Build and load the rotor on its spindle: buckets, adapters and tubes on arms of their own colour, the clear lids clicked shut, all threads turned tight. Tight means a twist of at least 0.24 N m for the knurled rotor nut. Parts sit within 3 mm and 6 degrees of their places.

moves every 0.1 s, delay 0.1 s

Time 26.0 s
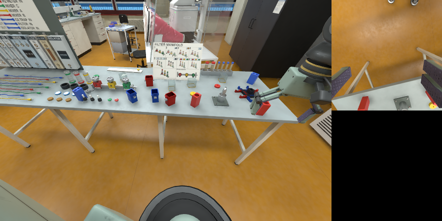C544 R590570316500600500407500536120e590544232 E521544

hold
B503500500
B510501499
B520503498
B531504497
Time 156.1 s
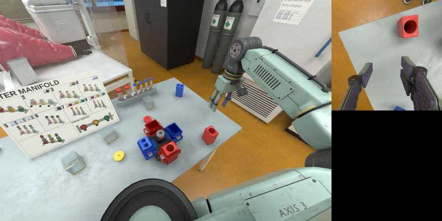C546 R563595351499600500404499471053e579553263 E483546

B514473482
B511478485
B508484489
B506489492
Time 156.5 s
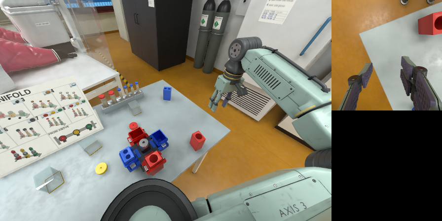C546 R563595351499600500404499471053e580553264 E483546

hold
hold
hold
hold
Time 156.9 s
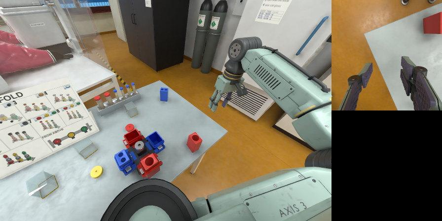C546 R563595351499600500404500471053e582553265 E483546

hold
hold
hold
R492502491500499500500
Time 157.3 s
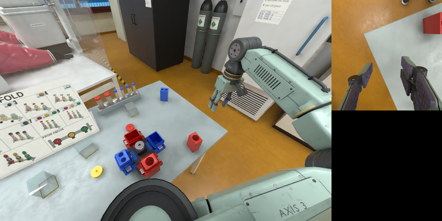C546 R563595351500600500404500471053e581553264 E483546

R483505481500498500500
R474507471500496500500
R469508465500494500500e504502475
R466509462500492500500e503501474
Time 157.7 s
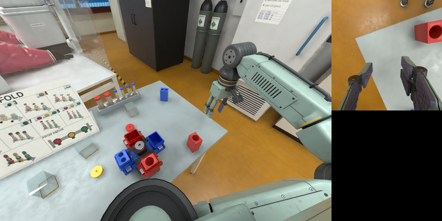C546 R555597342500600501406500467053e583554259 E483546

R465509461499491500500e503503476
R466511462499492501500e502505479
R467513464499493501500e502506482
R475514473499495501500e502506487
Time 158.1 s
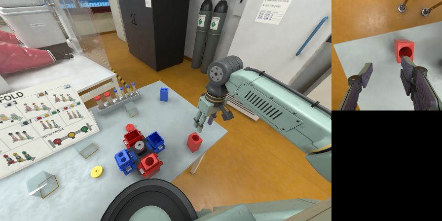C546 R541602326501600501410501456053e584555249 E483546

R484513483
R493509492499499501500
hold
hold
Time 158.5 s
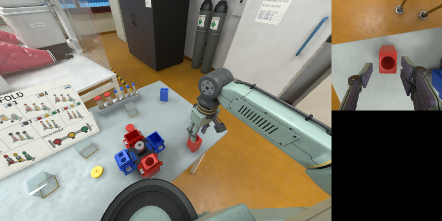C546 R535606319500600500412500453053e584557245 E483546

R500500500500500500500
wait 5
R499500500
hold
hold
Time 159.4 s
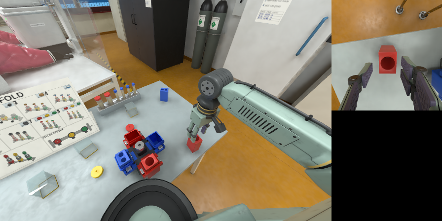C546 R535606320500600500412500453053e585558245 E483546

hold
R499508499
R499515499
R499517499
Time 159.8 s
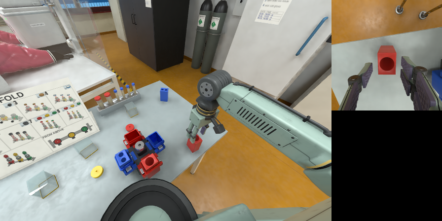C546 R535609319500600500412500453053e585558245 E483546

R499514499
R500508500
hold
hold
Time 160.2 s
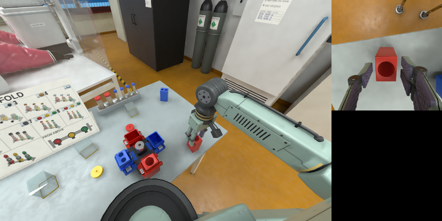C546 R534613319500600500412500453053e585561245 E483546

hold
R500500500500500500460
R500500500500500500460
R500500500500500500460
R500500500500500500460
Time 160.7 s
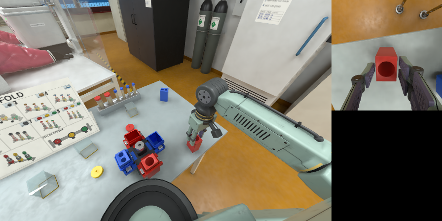C546 R534613319500600500412500453045e585561245 E483546

R500500500500500500462
hold
hold
hold
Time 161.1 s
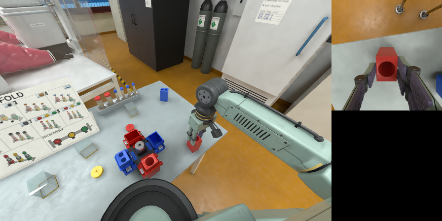C546 R534613319500600500412500453038e585561245 E483546

R500495500
R500486500500499500500
R499472500500494500500e497487501
R496460500500487500500e496483504
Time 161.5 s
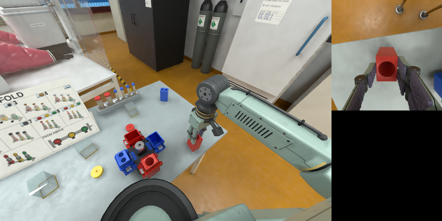C546 R534609319500600500413500451038e585560245 E483546

R491453500500480500500e496483510
R485451500500475500500e493474512
R477455500500471500500e490469514
R468463500500469500500e490476523
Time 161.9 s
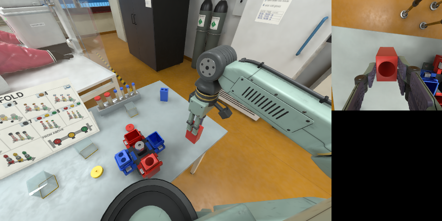C546 R530590319500600501432500427038e583552248 E483546

R461473500500469500500e492487532
R458483500500469500500e493493538
R455490500500468500500e491495542
R454495500499468500500e489497544
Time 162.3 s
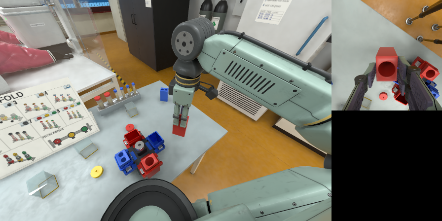C546 R515579319500600501466501406038e579544260 E483546

R453498500500468500500e485498546
R453498500500469501500e482497545
R451497500500469501500e477495547
R448497501500469501500e471494549
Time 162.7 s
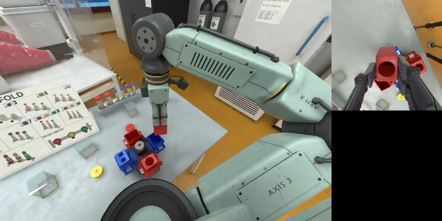C546 R493578319500600500518500402038e573542279 E483546

R447499501500472501500e466500553
R448502500500476501500
R457507500500482501500
R471512500500489501500
